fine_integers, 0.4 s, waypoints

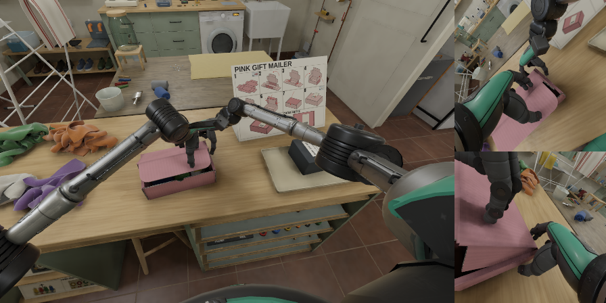R 596 -101 53, -11 24 -96, 69 72 10, 73, tips 15 3 124, 24 91 125, 6 90 125, -10 40 66, -21 39 60. L 480 -55 152, -5 1 -100, -96 27 5, 62, tips 15 -8 125, 24 -86 125, 6 -85 126, -10 -41 66, -21 -39 59. Base. Head -19 46. Camera 88 -26 573, 64 -23 -73, -32 -95 1
59590,-10064,5288,-10716,-27319,-2704,7320,1516,261,12447,2412,9123,12525,587,9039,12507,-974,4016,6639,-2080,3939,5958,48046,-5501,15177,18788,-24670,-576,6242,1506,-808,12465,2365,-8565,12539,584,-8536,12552,-1038,-4077,6557,-2127,-3921,5929,0,0,0,-3284,7980

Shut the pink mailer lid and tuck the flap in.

59513,-10106,5260,-10718,-27319,-2711,7355,1526,298,12447,2410,9169,12522,583,9055,12509,-984,4098,6599,-2053,3940,5956,48680,-5331,13952,19485,-25589,1823,6187,1520,-824,12475,2371,-8485,12545,582,-8552,12555,-1040,-4073,6559,-2090,-3927,5938,-12,-10,0,-3271,7980
